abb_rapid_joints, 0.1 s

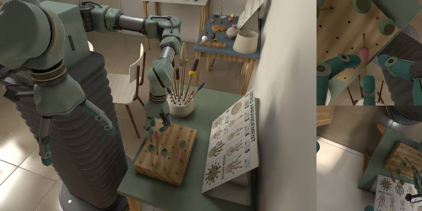R joints 118 53 -92 107 -115 131 100, 431 -283 498, 0 0 -100, 0 100 0, 142, tips 0 -82 147, 71 41 147, -71 41 147. L joints 86 16 -98 94 -118 95 -55, 470 18 234, -8 -4 -100, -22 -97 6, 30, tips 0 23 147, 20 -12 147, -20 -12 147. Torso joints 481. Base. Camera 761 -485 862, -36 66 -66, 89 45 -4
T_ROB_R: MoveAbsJ [117.9,53.0,-92.3,107.4,-115.0,130.6,99.6], vmax, fine, tool0;
T_ROB_R: g_MoveTo 142.1;
T_ROB_R: Set_thumb [0.0,-81.8,146.7];
T_ROB_R: Set_index [70.7,40.8,146.7];
T_ROB_R: Set_middle [-70.7,40.8,146.7];
T_ROB_L: MoveAbsJ [86.1,16.5,-98.1,93.9,-118.2,95.3,-54.6], vmax, fine, tool0;
T_ROB_L: g_MoveTo 30.0;
T_ROB_L: Set_thumb [0.0,22.8,146.7];
T_ROB_L: Set_index [19.7,-11.5,146.7];
T_ROB_L: Set_middle [-20.2,-11.6,146.7];
Set_torso [480.6];
Set_base [0.0,0.0,0.0];

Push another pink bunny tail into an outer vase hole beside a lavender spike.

T_ROB_L: MoveAbsJ [85.5,16.5,-98.3,93.6,-118.5,94.8,-54.6], vmax, fine, tool0;
T_ROB_L: g_MoveTo 30.1;
T_ROB_L: Set_thumb [0.0,22.9,146.7];
T_ROB_L: Set_index [20.0,-11.0,146.7];
T_ROB_L: Set_middle [-20.3,-11.6,146.6];
